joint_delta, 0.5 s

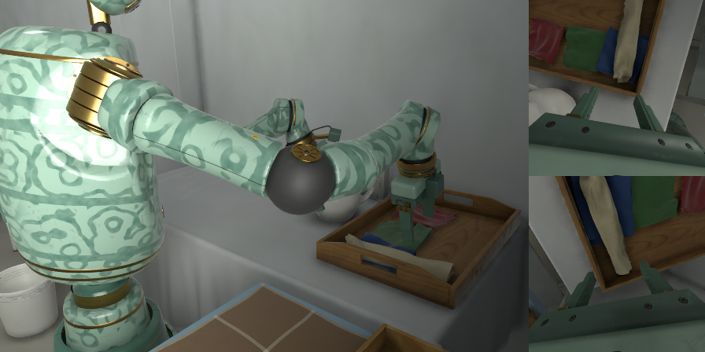R joints 70 45 -57 79 99 -99 -58, 608 -321 134, 22 11 -97, 88 41 24, 78. L joints 54 -14 -51 82 57 -118 34, 515 -126 138, 36 -21 -91, -86 -46 -23, 63. Torso joints 287. Base. Camera 68 -929 495, 33 89 -31, 93 -36 -5

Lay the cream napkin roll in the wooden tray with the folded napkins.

R548534491539588409559515 L554527487580714310674521 B500500500
